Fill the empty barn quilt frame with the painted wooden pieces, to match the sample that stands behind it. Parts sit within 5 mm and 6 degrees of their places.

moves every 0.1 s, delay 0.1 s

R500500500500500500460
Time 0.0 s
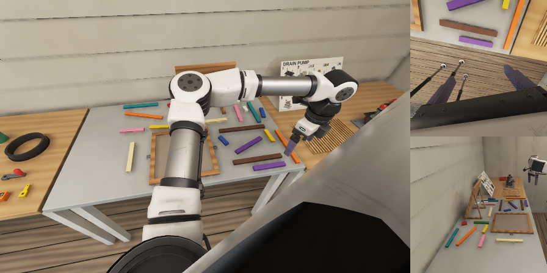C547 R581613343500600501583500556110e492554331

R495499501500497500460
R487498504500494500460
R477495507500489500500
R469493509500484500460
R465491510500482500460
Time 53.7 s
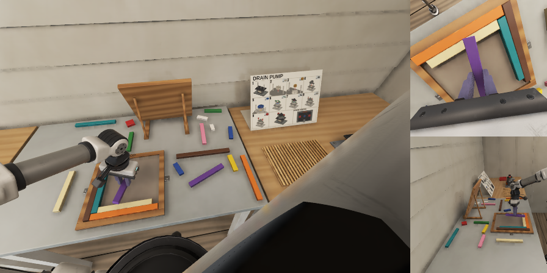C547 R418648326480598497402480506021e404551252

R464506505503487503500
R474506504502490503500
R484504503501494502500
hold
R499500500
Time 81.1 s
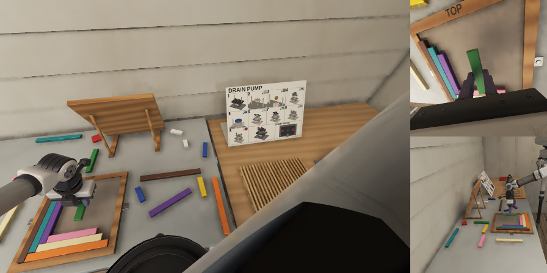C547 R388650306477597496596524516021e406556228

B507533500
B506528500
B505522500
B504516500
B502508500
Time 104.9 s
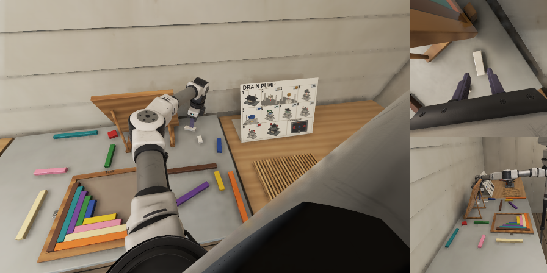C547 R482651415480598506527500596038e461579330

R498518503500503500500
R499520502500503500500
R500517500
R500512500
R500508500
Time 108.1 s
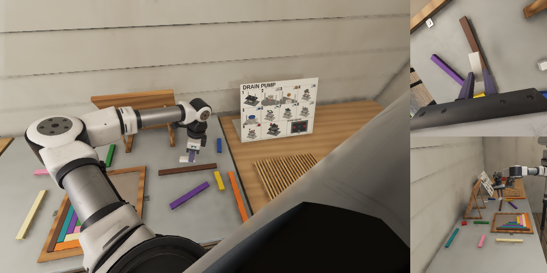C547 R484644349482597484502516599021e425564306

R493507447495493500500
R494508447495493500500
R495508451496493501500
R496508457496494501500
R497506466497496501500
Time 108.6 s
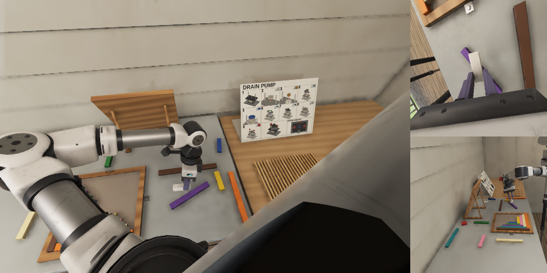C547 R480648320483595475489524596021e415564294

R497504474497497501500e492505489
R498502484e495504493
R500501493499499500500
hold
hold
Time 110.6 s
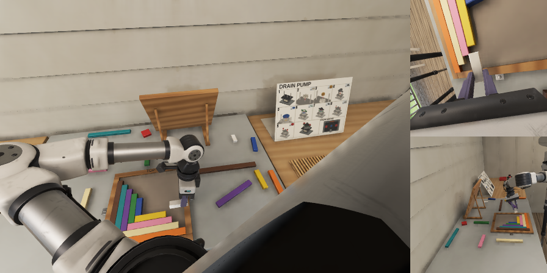C547 R479650308484594470484528595021e415565289

B521534501
B519531500
B516526500
B513521500
B509515500
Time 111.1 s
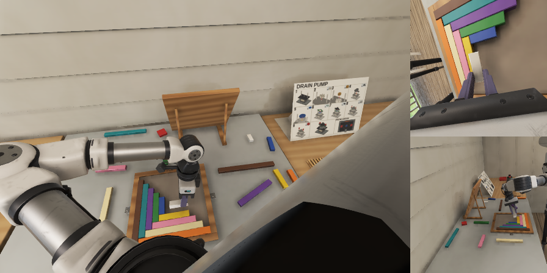C547 R479650308484594470484528595021e414565289

B506510500
hold
hold
hold
hold
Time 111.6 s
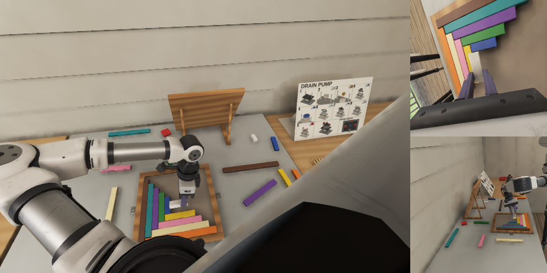C547 R479650308484594470484528595021e412565289

hold
R502508502
R504515503
R503516502
R501514500
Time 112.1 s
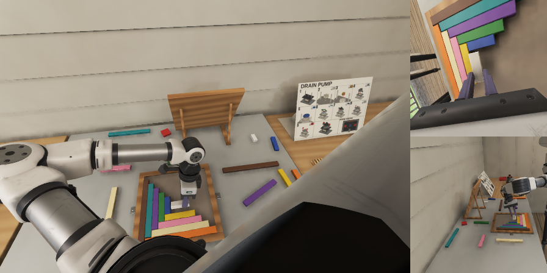C547 R480654309484594470484528595021e413567290

R498511497
R496508495
R496505496
R498503498500501500510
R500502499500501500509
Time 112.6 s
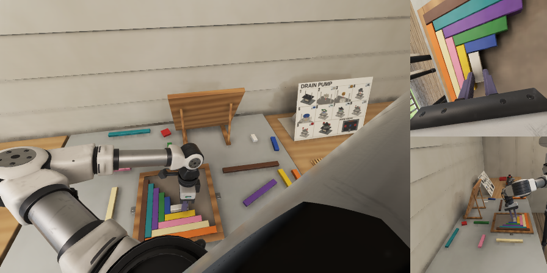C547 R479659307484594470484528595021e412570290

R500501500500500500500
R500500500
hold
R501500497
R501499494
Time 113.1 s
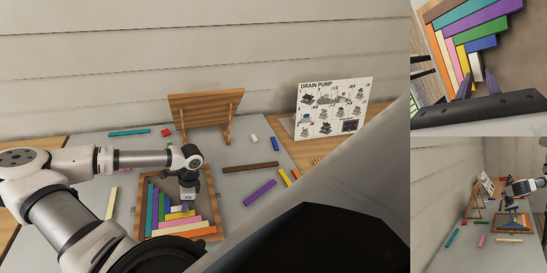C547 R479659307484594470484528595030e412570290

R500499494
R500500496
hold
hold
hold
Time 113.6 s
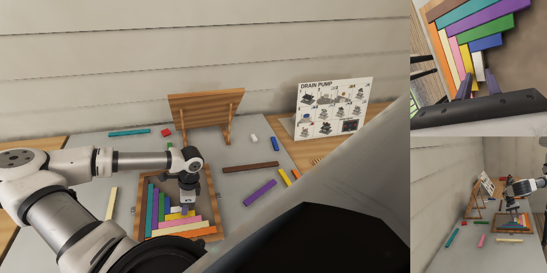C547 R479659305484594470484528595030e412570290

hold
hold
R501500500
hold
R501500500
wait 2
R500500501
R500498502
R501492504
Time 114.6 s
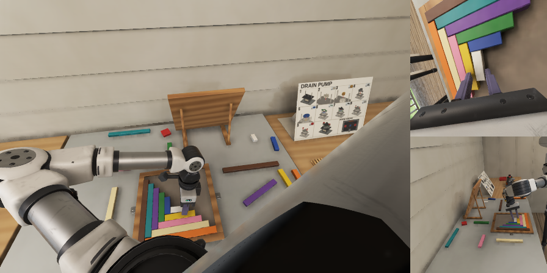C547 R479659305484594470484528595030e412570290

R500485506500500500530
R494480513502498500500
R485478521504496499500
R476477528505494499500
R470478532505493499500
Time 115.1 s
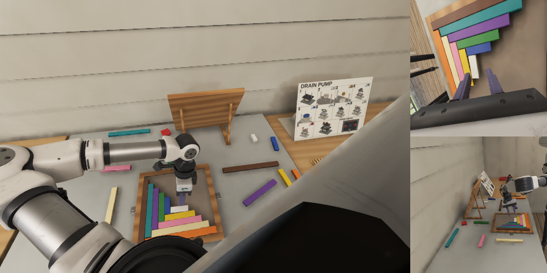C547 R475649313486595473481524595042e411565287

R467481535506493499500
R464485535506493499500
R463489536506493499500
R463492537507493499500
R464494537507493499500
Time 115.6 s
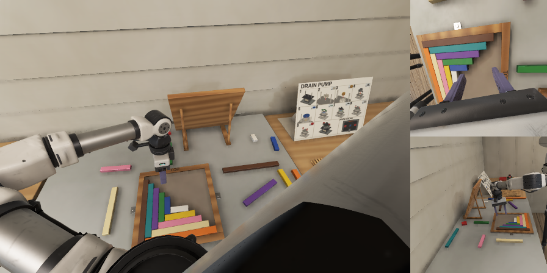C547 R456640332491598482468514594060e407559276

R464495538506493498500
R465495539506493498500
R466496540506493499500
R469497542505494499500
R472498544504495498500
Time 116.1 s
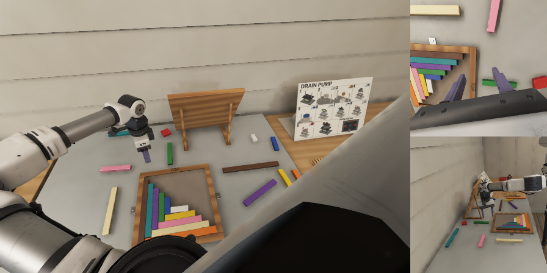C547 R437638353496600492456505590060e406562275

R476499547504495499500
R480500549504496499500
R486503550503497499500
R493506551502498500500
R503509551502498500500
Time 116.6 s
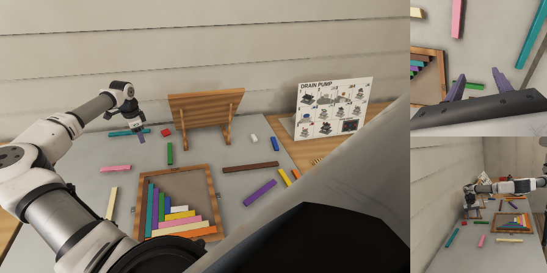C547 R425637379499600497449502586060e412567290

R512513549
R521517545
R529521539501499500500
R532521529
R530519521
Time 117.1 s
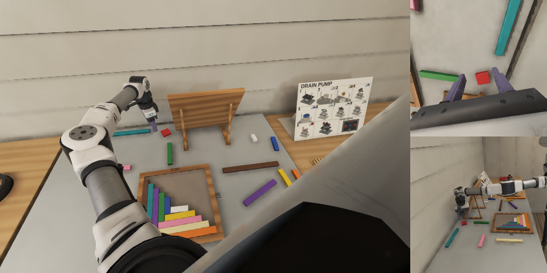C547 R434646403501600499447501585060e431576313

R524516513
R517512508
R509506503
R504502501
hold
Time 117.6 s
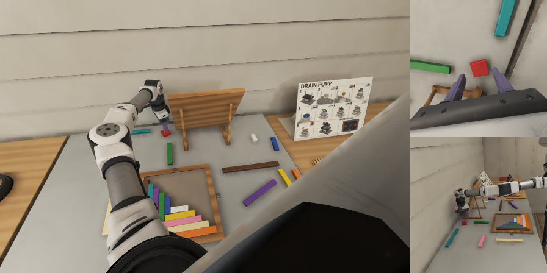C547 R444652408500600499447501585060e440581319

hold
R499508500501499500500
R498517500
R499520500
R500517501
R500512500
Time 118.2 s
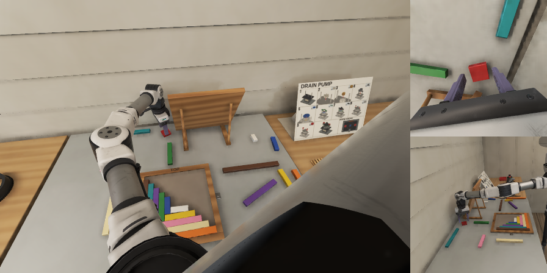C547 R443657408500600500446500584060e440584319

R500507500
hold
R500501500
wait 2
R500500500500500500474
hold
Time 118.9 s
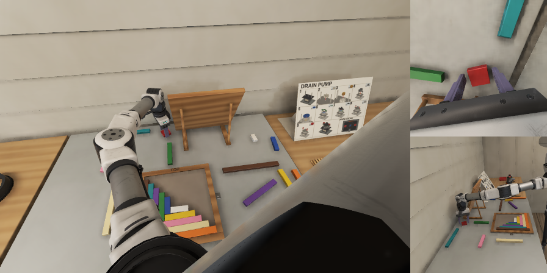C547 R443661408500600500446500584060e441586320

hold
hold
hold
hold
R500496500
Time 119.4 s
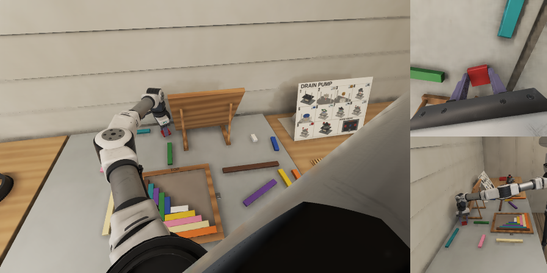C547 R443661408500600500446500584043e441586320

R500488500
R495480497
R487474493499501500500
R478471487499502500500
R471470481499502500500
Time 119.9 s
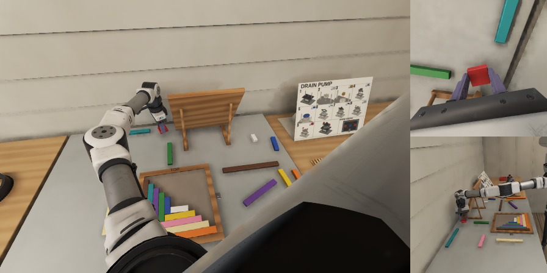C547 R440652406500600500447500585043e437581318

R469472474499502499500
R471476466499503499500
R479483459499503500500
R489490453499503500500
R500497450499503500500
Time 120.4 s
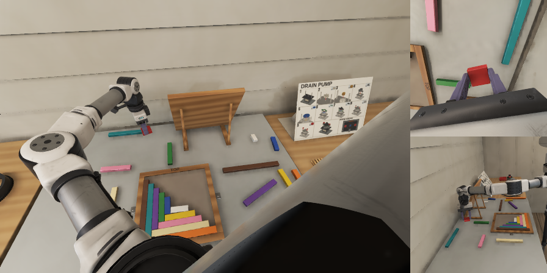C547 R426640388500600499451501587043e421572302

R509501450498503499500
R517504451498503499500
R522505452498504499500
R525506454498505499500
R527507456497505499500e490501475
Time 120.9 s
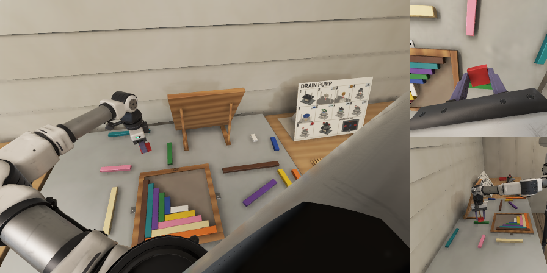C547 R433641361500600497458503590043e407567280

R529508457497505499500
R531508458497506499500
R533507459497507499500
R535508460497508499500
R536508462497508499500
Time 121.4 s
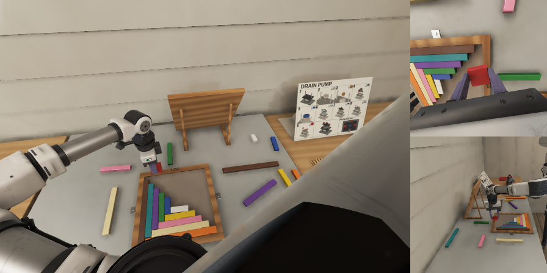C547 R449645338501600492468508595043e403567269

R536508463498507498500
R534508465498507498500
R530508469498506498500
R524506476498505499500
R518504483498503499500
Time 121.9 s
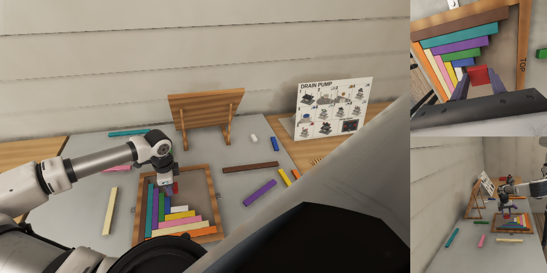C547 R467649320502599488481512597043e403567267

R511503489499502499500
hold
R501500499
hold
hold
R500507499
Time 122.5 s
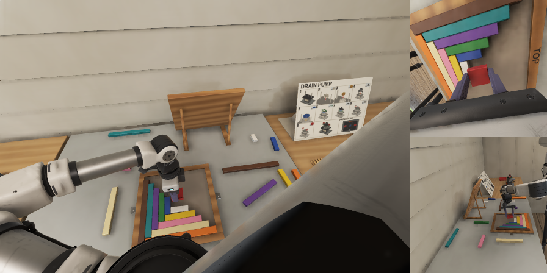C547 R471650316502599487484513598043e403568268

R499515498
R499517499
R499515499
R497511498
R496507496
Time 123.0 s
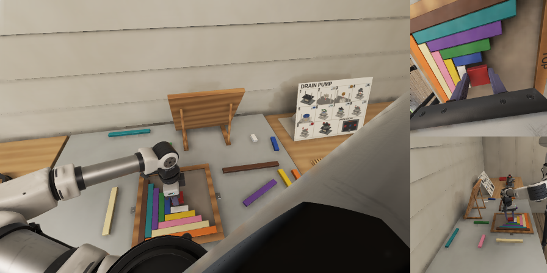C547 R471657315502599487484513598043e403571268

R497505496
R498503498500500500510
R499501499500500500509
hold
hold
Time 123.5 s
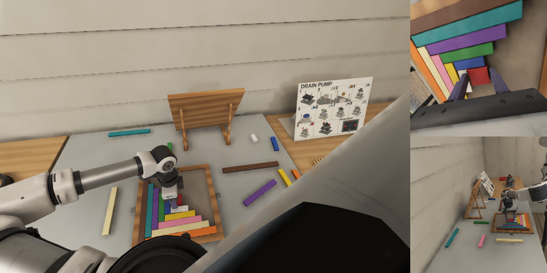C547 R469659313503599487484513598053e402572267

hold
R501500498
R501500495
R501500495
R500500497
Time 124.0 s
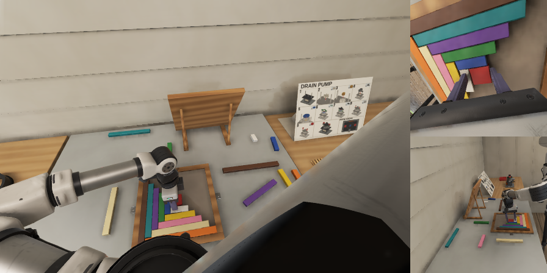C547 R470659312502599487484513598052e402572266

R500500499
hold
hold
R500500501
R500498502
R499491503
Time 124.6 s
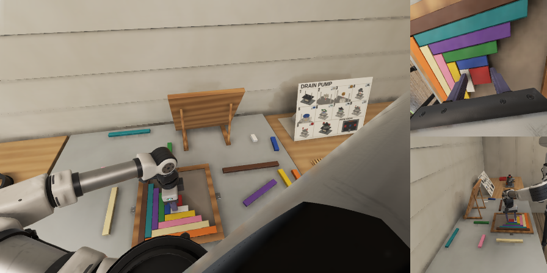C547 R470659312502599487484513598052e402572266

R501484504500501501494
R509479508501505500500
R519477515502510499500e506493520
R528478522503514499500e511497533
R536481528504516499500
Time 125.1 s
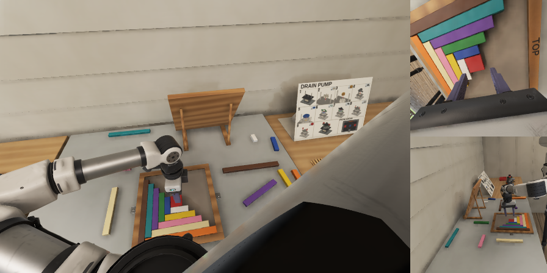C547 R475649317501599489494511599048e404568270

R540486531504517499500
R541491532504517499500
R542495533504517500500
R542497533504517500500
R542499532504518500500
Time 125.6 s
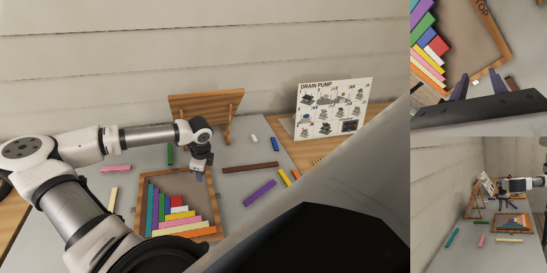C547 R497644335500600496526504596046e416568296

R542500532504518500500
R542500533505517500500
R541501533505517500500
R541501533504518501500
R541501534504518502500
